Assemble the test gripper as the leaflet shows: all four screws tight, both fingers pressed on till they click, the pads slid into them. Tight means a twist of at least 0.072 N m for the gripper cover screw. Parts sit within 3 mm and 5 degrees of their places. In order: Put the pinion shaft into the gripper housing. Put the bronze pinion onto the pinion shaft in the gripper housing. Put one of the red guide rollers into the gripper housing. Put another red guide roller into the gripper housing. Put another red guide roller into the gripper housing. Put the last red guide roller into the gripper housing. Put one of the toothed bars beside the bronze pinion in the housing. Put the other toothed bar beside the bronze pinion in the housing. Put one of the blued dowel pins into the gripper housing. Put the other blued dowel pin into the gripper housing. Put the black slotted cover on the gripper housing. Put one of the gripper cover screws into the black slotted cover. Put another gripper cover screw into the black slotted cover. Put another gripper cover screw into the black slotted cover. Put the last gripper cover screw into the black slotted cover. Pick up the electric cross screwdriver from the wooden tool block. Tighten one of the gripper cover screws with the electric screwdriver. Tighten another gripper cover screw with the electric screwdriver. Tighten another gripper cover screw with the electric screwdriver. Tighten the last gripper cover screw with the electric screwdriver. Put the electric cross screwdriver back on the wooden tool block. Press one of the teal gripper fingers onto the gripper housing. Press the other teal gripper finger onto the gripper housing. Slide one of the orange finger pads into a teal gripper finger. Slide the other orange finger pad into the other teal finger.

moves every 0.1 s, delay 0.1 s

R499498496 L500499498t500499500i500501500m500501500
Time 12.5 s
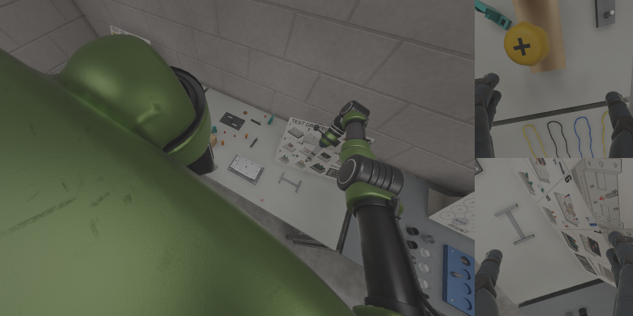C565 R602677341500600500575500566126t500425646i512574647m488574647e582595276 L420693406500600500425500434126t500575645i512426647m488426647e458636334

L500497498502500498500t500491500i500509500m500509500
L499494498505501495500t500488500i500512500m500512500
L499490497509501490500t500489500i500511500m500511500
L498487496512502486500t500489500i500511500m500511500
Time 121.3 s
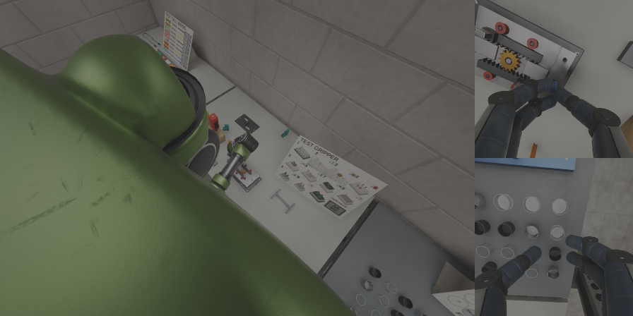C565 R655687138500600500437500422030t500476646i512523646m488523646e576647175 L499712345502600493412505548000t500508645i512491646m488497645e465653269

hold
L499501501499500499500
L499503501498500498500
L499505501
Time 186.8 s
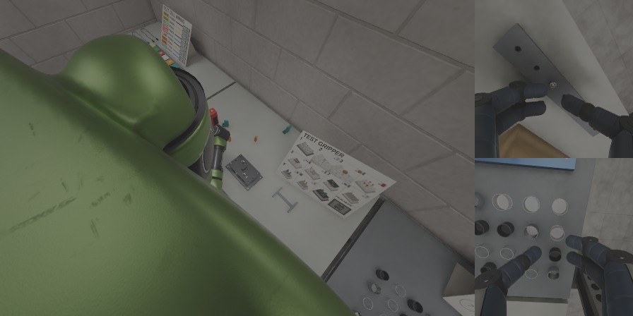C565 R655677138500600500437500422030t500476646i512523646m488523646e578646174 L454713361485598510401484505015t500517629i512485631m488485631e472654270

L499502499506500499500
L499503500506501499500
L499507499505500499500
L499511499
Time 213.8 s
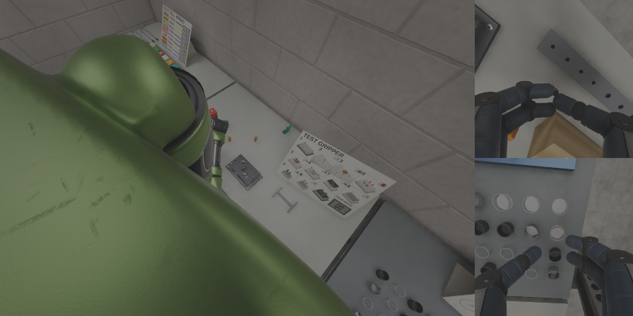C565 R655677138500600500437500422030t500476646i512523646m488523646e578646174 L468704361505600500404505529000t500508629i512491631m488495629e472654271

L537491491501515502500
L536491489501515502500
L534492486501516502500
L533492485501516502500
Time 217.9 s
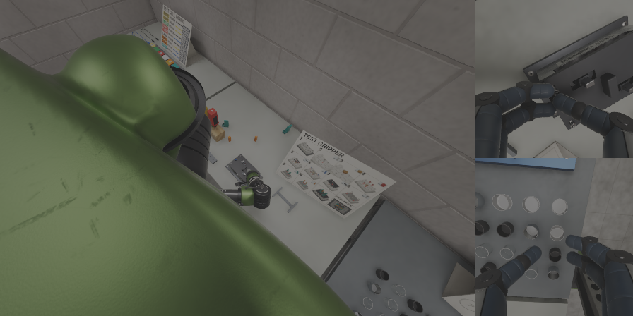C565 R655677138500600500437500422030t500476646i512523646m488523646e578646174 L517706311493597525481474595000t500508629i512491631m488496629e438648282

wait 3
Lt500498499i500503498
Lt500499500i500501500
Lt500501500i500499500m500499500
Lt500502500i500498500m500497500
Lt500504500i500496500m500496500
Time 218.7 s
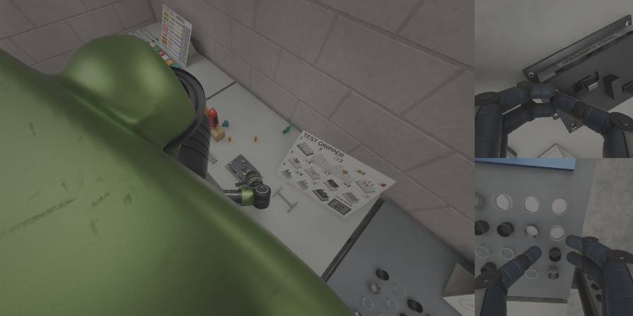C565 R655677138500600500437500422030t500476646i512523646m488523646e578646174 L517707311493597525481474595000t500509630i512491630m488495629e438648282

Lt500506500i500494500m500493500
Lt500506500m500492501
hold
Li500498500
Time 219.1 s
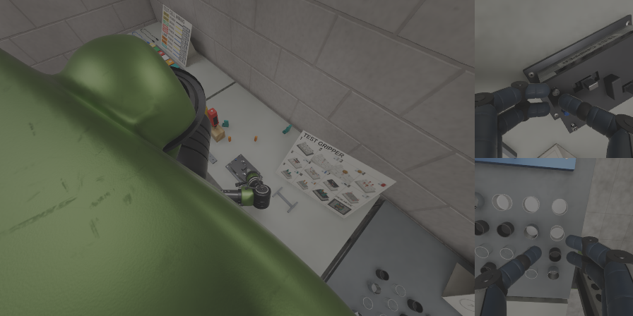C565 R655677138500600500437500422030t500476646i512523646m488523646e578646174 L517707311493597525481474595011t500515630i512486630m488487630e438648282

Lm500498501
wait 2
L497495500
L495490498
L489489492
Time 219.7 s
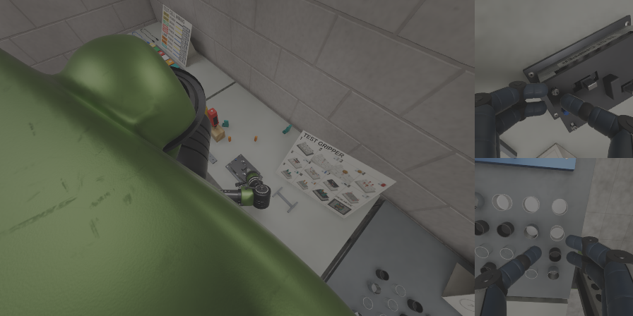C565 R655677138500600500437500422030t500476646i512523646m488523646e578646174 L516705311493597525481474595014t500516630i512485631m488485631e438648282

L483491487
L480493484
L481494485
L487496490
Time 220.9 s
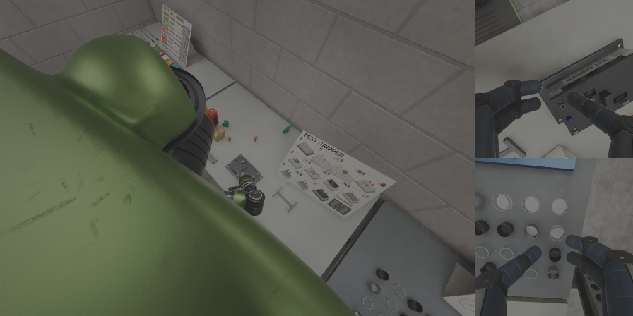C565 R655677138500600500437500422030t500476646i512523646m488523646e578646174 L509702304493597525481474595058t500539645i512464645m488464645e432645288

hold
Lt500516498
Lt500508498i500490498m500489498
hold
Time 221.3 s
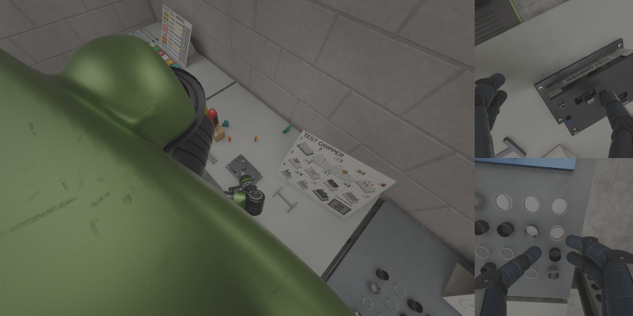C565 R655677138500600500437500422030t500476646i512523646m488523646e578646174 L509702305493597525481474595122t500571647i512432648m488432648e432645288

L500498500t500498499i500502499m500502499
L504490499499505499500t500489500i500511500m500511500
L510480498498510499500i500511500m500511500
L517472497497516499500t500489499i500511499m500511499
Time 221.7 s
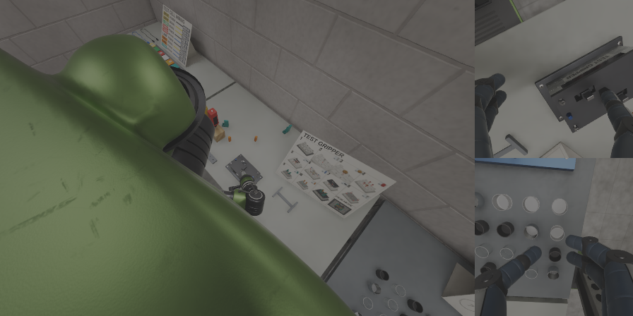C565 R655677138500600500437500422030t500476646i512523646m488523646e578646174 L511699304494597524486475596111t500565646i512437647m488437647e431645288

L524468496496520499500t500490499i500510499m500511499
L529467495495522500500t500489500i500511500m500511500
L530468495495523500500t500488500i500512500m500512500
L531469495495523500500t500488500i500513500m500513500
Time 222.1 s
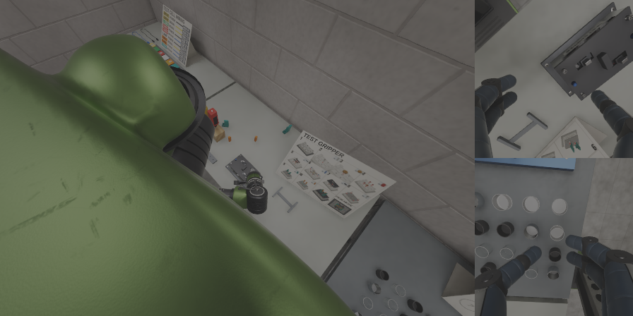C565 R655677138500600500437500422030t500476646i512523646m488523646e578646174 L521687302500598519511481598086t500552646i512450647m488449647e434646287

L531470495495523500500t500489500i500512500m500512500
L532470495495523500500t500499500i500501500m500501500
L532471495495523501500t500495500i500504500m500504500
L532471495495523501500t500499500i500501500m500501500
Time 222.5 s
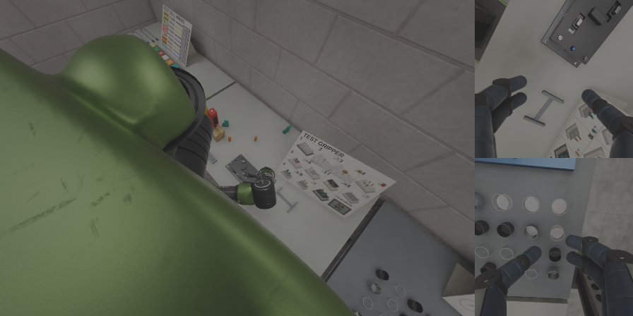C565 R655677138500600500437500422030t500476646i512523646m488523646e578646174 L532677300504599512538487591070t500545646i512458647m488458647e441649284

L532472494495523502500t500495500i500504500m500504500
L532473494495523502500m500503500
L532474495495523502500m500502500
L532475495496523502500t500494499i500505499m500505499
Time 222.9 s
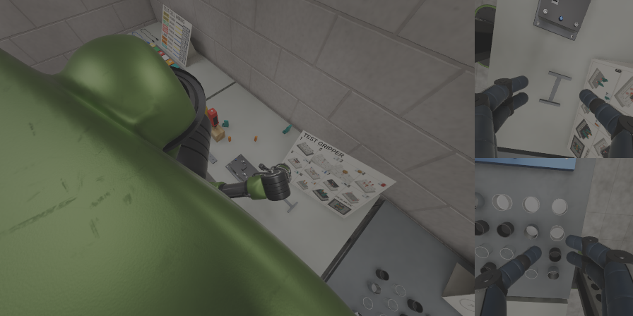C565 R655677138500600500437500422030t500476646i512523646m488523646e578646174 L544667298503600505563494578062t500540646i512461647m488461647e455653281

L531478495496522502500t500498500i500502500m500502500
L527486495497518502500t500499500i500500501m500500501
L520495496498513502500t500502500i500498500m500498500
L510500498499508501500i500499500m500499500
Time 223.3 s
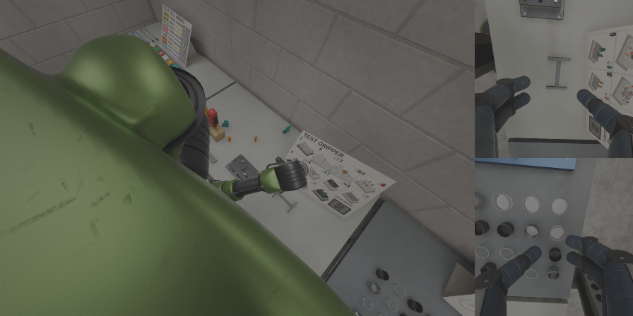C565 R655677138500600500437500422030t500476646i512523646m488523646e578646174 L554662296501600501579499561059t500538645i512462647m488462647e468655281

hold
L499499500
hold
hold
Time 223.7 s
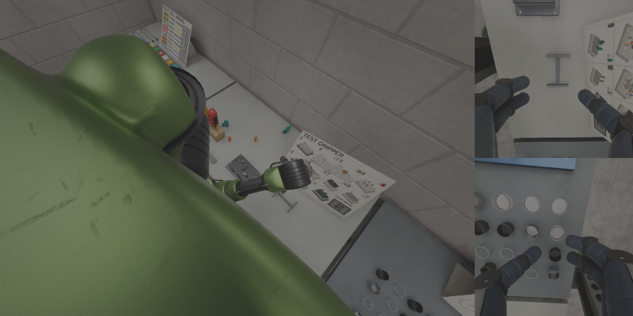C565 R655677138500600500437500422030t500476646i512523646m488523646e578646174 L555662295500600501581499558060t500539645i512462647m488462647e469655281

hold
B500504500
B500511500
R498498501500500499500 B500520500
L496500503 B500528500
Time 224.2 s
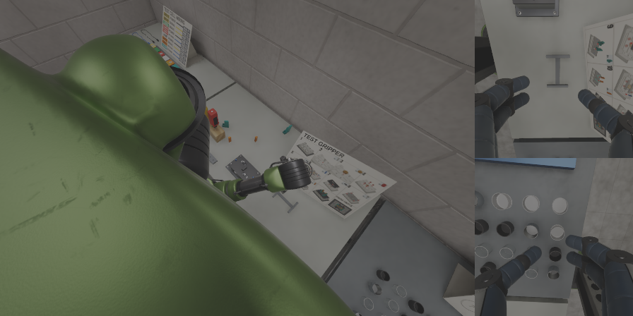C565 R654678139499600500437500422030t500476646i512523646m488523646e575646177 L555662296500600501581499558060t500539645i512462647m488462647e467655283

B500535501
R497497502 B500542501
B500549501
B500554500
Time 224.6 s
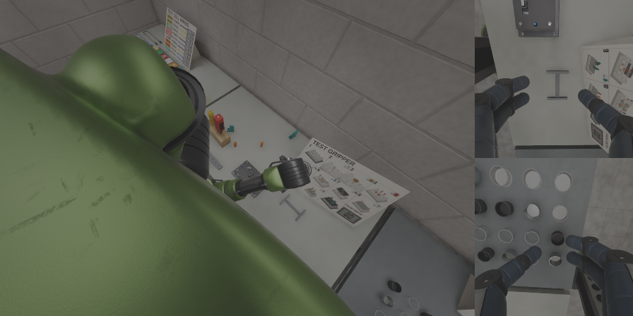C565 R655677139500600500437500422030t500476646i512523646m488523646e577646175 L555662296500600501581499558060t500539645i512462647m488462647e469655281

B500559500
B500563501
B500567501
B500569501
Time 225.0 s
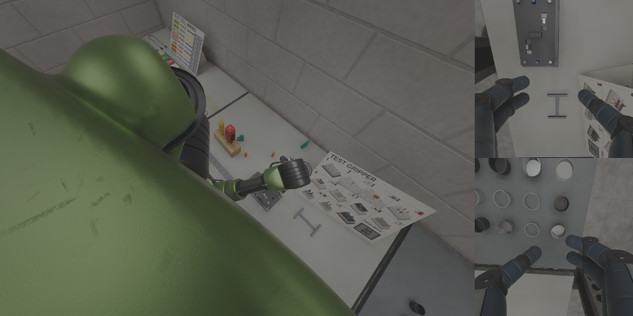C565 R655677138500600500437500422030t500476646i512523646m488523646e577646175 L555662296500600501581499558060t500539645i512462647m488462647e469655282

B500571501
B500572501
B500572501
B500570501
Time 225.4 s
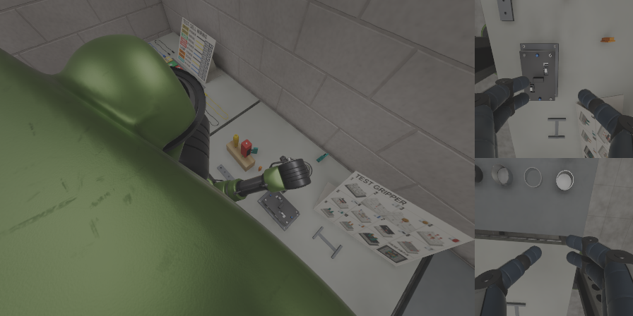C565 R655677138500600500437500422030t500476646i512523646m488523646e575646177 L556662295500600501581499558060t500539645i512462647m488462647e467655284

B500567501
B500564501
B500561500
B500556500
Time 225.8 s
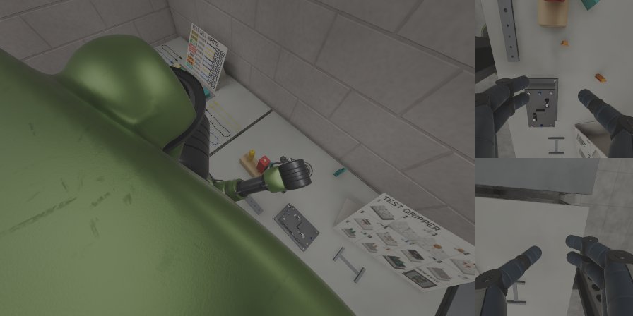C565 R655677138500600500437500422030t500476646i512523646m488523646e578646173 L556662295500600500581499558060t500539645i512462647m488462647e470655280

B500550501
B500544501
B500537500
B501530500
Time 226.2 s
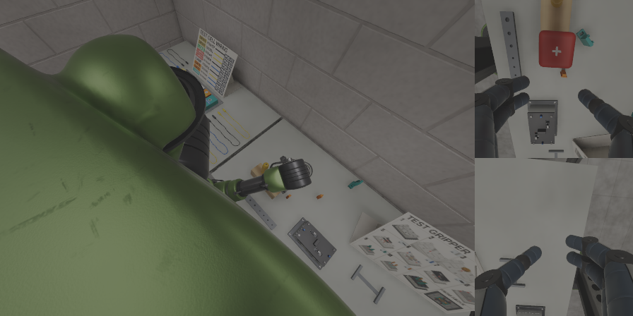C565 R655677138500600500437500422030t500476646i512523646m488523646e577646174 L556662295501600500581499558060t500539645i512462647m488462647e469655281

B501522501
B500514500
B499506500
hold
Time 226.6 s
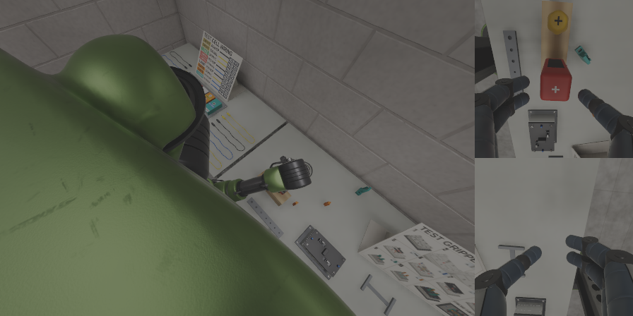C565 R655677137500600500437500422030t500476646i512523646m488523646e578646173 L556662295501600500581499558060t500539645i512462647m488462647e470655280

hold
hold
hold
hold
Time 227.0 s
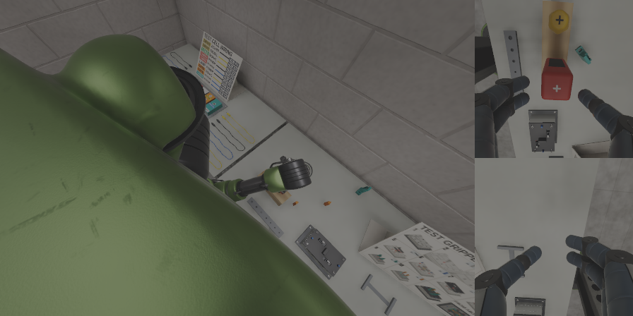C565 R655678138500600500437500422030t500476646i512523646m488523646e577646175 L556662296500600501581499558060t500539645i512462647m488462647e469655282

hold
hold
hold
L500499499497500498500
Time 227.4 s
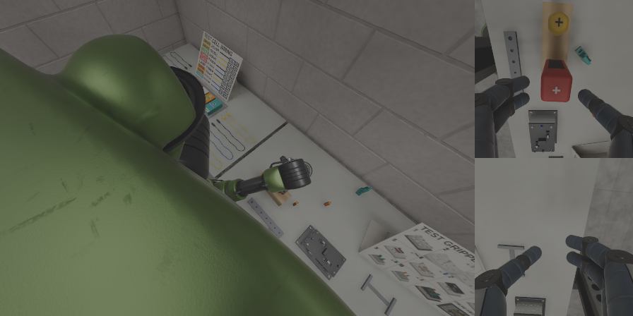C565 R655677138500600500437500422030t500476646i512523646m488523646e578646174 L556662295500600500581499558060t500539645i512462647m488462647e470655281

L500498500494501496500
L501497500491501494500
L502497499489501492500
L502499498489501492500
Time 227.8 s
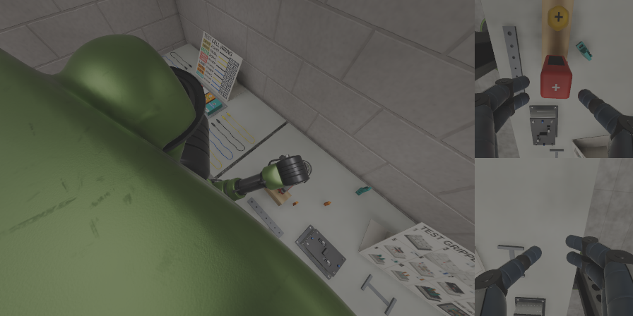C565 R655677138500600500437500422030t500476646i512523646m488523646e577646174 L556661295505600493582500558060t500539645i512462647m488462647e468655281

L501501499491501494500
L500501499
L500500500498500498500
hold
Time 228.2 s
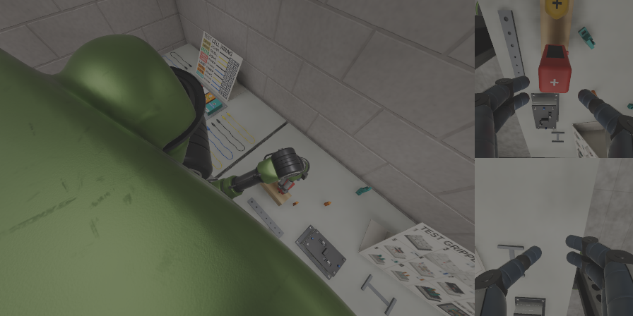C565 R655677138500600500437500422030t500476646i512523646m488523646e578646174 L558661294511598483582500557060t500539645i512462647m488462647e466654280

hold
hold
L496503503500498500500
L495507506500496500500
L495516505500496500500
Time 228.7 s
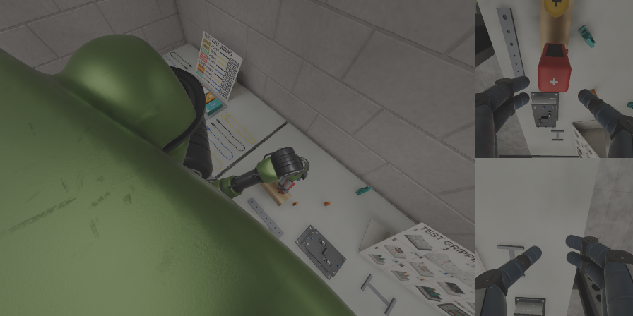C565 R655677138500600500437500422030t500476646i512523646m488523646e578646174 L557662295512598483581500558060t500539645i512462647m488462647e465654279

L497524503
L498529501
L498530500
L498529500
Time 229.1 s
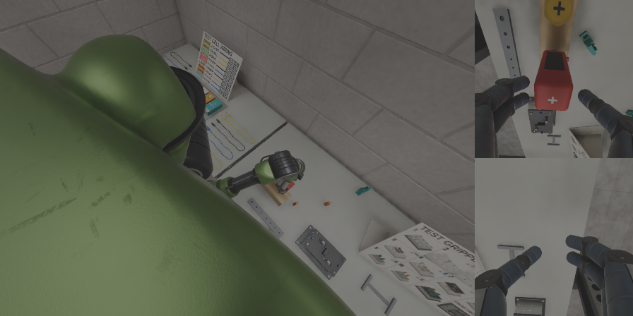C565 R655677138500600500437500422030t500476646i512523646m488523646e578646174 L557669296512598483580500560060t500539645i512462647m488462647e460654278

L498527500
L499518500
hold
hold
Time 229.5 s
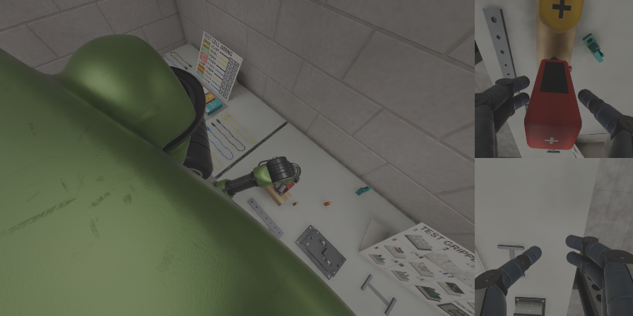C565 R655677138500600500437500422030t500476646i512523646m488523646e578646174 L557679296512598483580500560060t500539645i512462647m488462647e456653277

hold
Lt500496500i500504500m500504500
Lt500495500i500505500m500505500
Li500505500m500505500
Lt500495500i500505500m500505500
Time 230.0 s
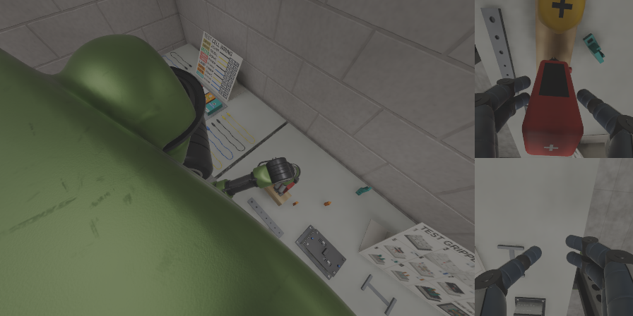C565 R655677138500600500437500422030t500476646i512523646m488523646e578646174 L557679296513598484580500560055t500537645i512465647m488464647e456653277

Lt500495500i500505500m500505500
Lt500495500i500505500m500505500
Lt500495500i500505500m500505500
Lt500495500i500505500m500505500
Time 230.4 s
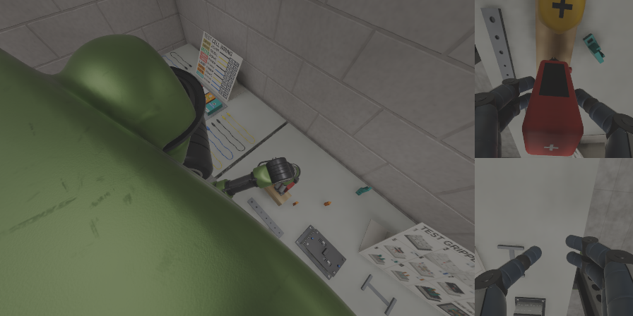C565 R655677138500600500437500422030t500476646i512523646m488523646e578646174 L557679296513598484580500560044t500531645i512470647m488470647e456653277

Lt500495500i500499500m500505500
Lt500496499i500503499m500503499
Lt500487496i500511497m500510497
Lt500478491i500519494m500518494
Lt500476491i500521494m500520494
Lt500476491i500521494m500521494
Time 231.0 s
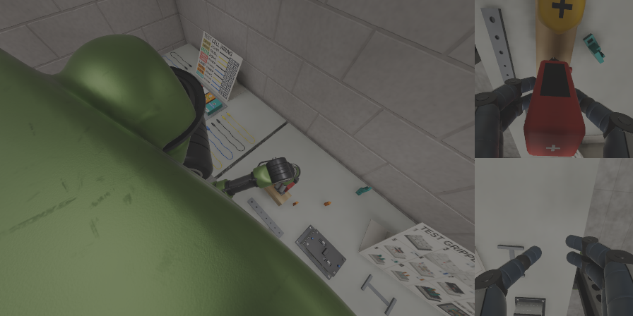C565 R655677138500600500437500422030t500476646i512523646m488523646e578646174 L557679296512598483580500560036t500526644i512473646m488473646e456653277

hold
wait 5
L499488501
L498477501
L499468500
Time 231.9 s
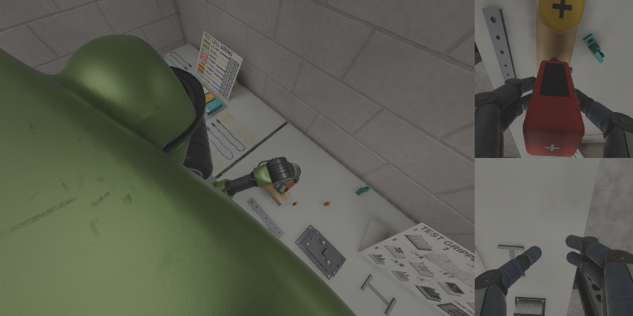C565 R655677138500600500437500422030t500476646i512523646m488523646e578646174 L557676296512598483580500560036t500526644i512473646m488473646e457653278

L498465500
L499464500
L499464500
L503468495500501500500
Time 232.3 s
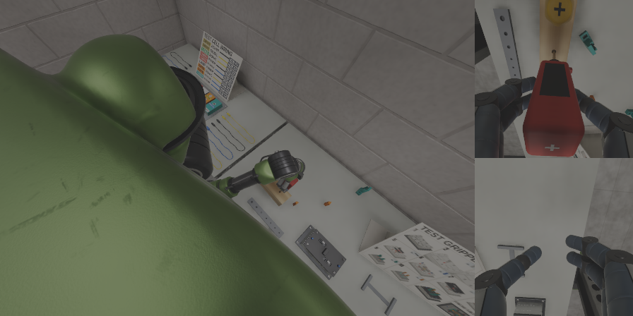C565 R655677138500600500437500422030t500476646i512523646m488523646e578646174 L557664296513598484580500560036t500526644i512473646m488473646e463654279

L508473488500504500500
L518480475500508500500
L528485463500511500500
L535491454500513500500
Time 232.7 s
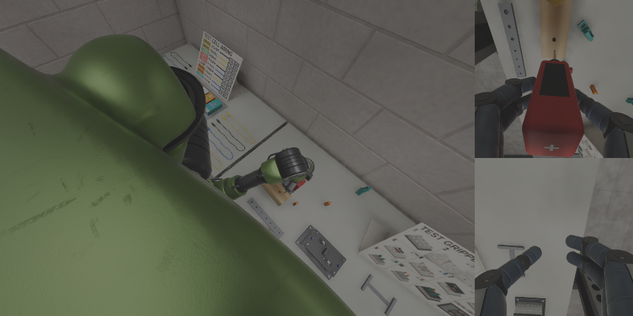C565 R655677138500600500437500422030t500476646i512523646m488523646e578646174 L563656288511598483584500554036t500526644i512473646m488473646e474655281

L537495450500514500500
L538497449500515500500
L538499449499515500500
L538500449499515499500
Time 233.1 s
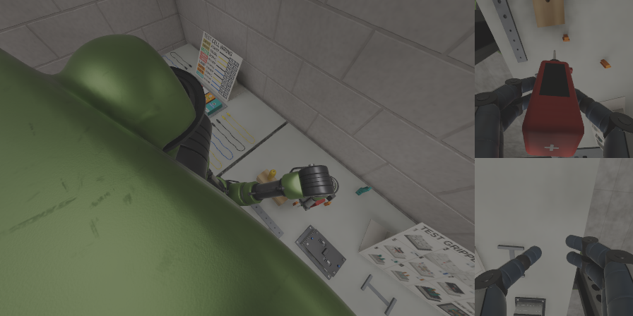C565 R655677138500600500437500422030t500476646i512523646m488523646e577646174 L576656271507598482592500538036t500526644i512473646m488473646e487654280

L538502449499515499500
L537504450500515499500
L536506452500514499500
L528510461500512499500
